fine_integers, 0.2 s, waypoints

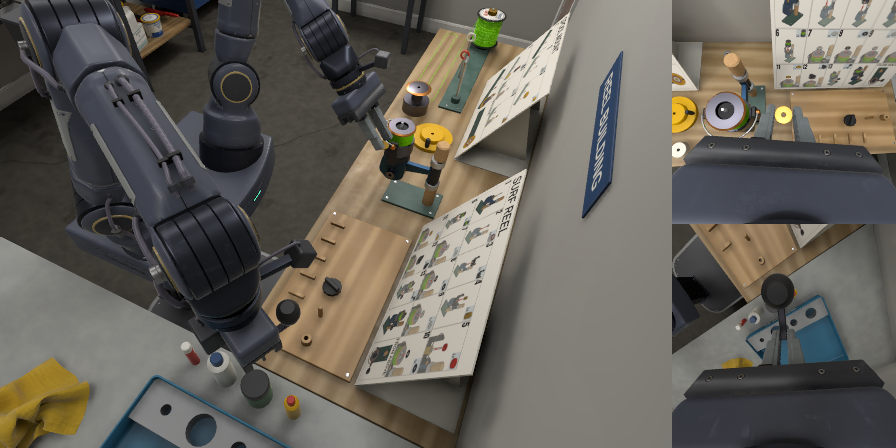R 448 -351 285, 0 1 -100, 89 -45 0, 9. L 447 156 231, 62 -8 -78, -13 -99 0, 25. Base. Camera 624 -494 802, -24 57 -79, 91 41 2
44804,-35113,28528,-26740,-16391,-29,890,44683,15577,23110,29189,-1949,10154,2513,0,0,0

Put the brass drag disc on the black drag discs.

44810,-35143,28537,-26738,-16390,-49,11,45453,20917,24349,29426,-1064,10223,2123,11,-10,2
